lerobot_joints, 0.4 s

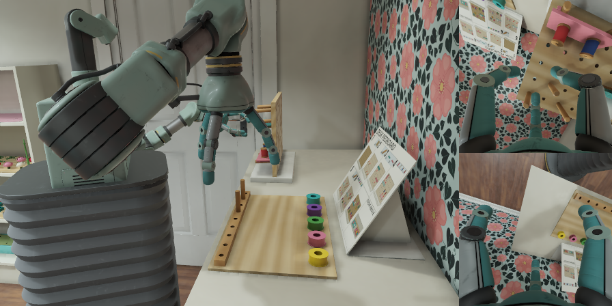R joints 143 77 -106 118 -128 156 104, 304 -409 351, 0 0 -100, 57 82 0, 142, tips 0 -82 147, 71 41 147, -71 41 147. L joints 12 54 17 97 114 -69 -55, 554 445 227, 81 -50 -30, 11 64 -76, 58, tips 0 37 147, 32 -18 147, -32 -18 147. Torso joints 397. Base. Camera 184 -995 530, 20 94 -26, 98 -22 -5
{"right_j1.pos": 143.5, "right_j2.pos": 77.1, "right_j3.pos": -106.2, "right_j4.pos": 117.9, "right_j5.pos": -127.9, "right_j6.pos": 155.7, "right_j7.pos": 103.9, "right_grip.pos": 100, "right_thumb_x.pos": 0.0, "right_thumb_y.pos": -81.9, "right_thumb_z.pos": 146.7, "right_index_x.pos": 70.7, "right_index_y.pos": 40.8, "right_index_z.pos": 146.7, "right_middle_x.pos": -70.7, "right_middle_y.pos": 40.8, "right_middle_z.pos": 146.7, "left_j1.pos": 12.4, "left_j2.pos": 54.2, "left_j3.pos": 16.8, "left_j4.pos": 96.9, "left_j5.pos": 113.5, "left_j6.pos": -69.1, "left_j7.pos": -55.1, "left_grip.pos": 41, "left_thumb_x.pos": 0.0, "left_thumb_y.pos": 36.8, "left_thumb_z.pos": 146.6, "left_index_x.pos": 31.7, "left_index_y.pos": -18.5, "left_index_z.pos": 146.6, "left_middle_x.pos": -32.2, "left_middle_y.pos": -18.1, "left_middle_z.pos": 146.6, "t1.pos": 397.2, "forward.pos": 0.0, "left.pos": 0.0, "turn_left.pos": 0.0}

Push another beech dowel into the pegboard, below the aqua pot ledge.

{"right_j1.pos": 143.6, "right_j2.pos": 77.1, "right_j3.pos": -106.2, "right_j4.pos": 117.9, "right_j5.pos": -128.0, "right_j6.pos": 155.8, "right_j7.pos": 103.8, "right_grip.pos": 100, "right_thumb_x.pos": 0.0, "right_thumb_y.pos": -81.8, "right_thumb_z.pos": 146.7, "right_index_x.pos": 70.7, "right_index_y.pos": 40.8, "right_index_z.pos": 146.8, "right_middle_x.pos": -70.7, "right_middle_y.pos": 40.8, "right_middle_z.pos": 146.8, "left_j1.pos": 27.9, "left_j2.pos": 57.6, "left_j3.pos": -8.5, "left_j4.pos": 107.0, "left_j5.pos": 103.0, "left_j6.pos": -76.8, "left_j7.pos": -31.3, "left_grip.pos": 40, "left_thumb_x.pos": 0.0, "left_thumb_y.pos": 36.2, "left_thumb_z.pos": 146.7, "left_index_x.pos": 31.5, "left_index_y.pos": -18.2, "left_index_z.pos": 146.6, "left_middle_x.pos": -32.3, "left_middle_y.pos": -18.0, "left_middle_z.pos": 146.5, "t1.pos": 396.9, "forward.pos": 0.0, "left.pos": -0.1, "turn_left.pos": 0.0}
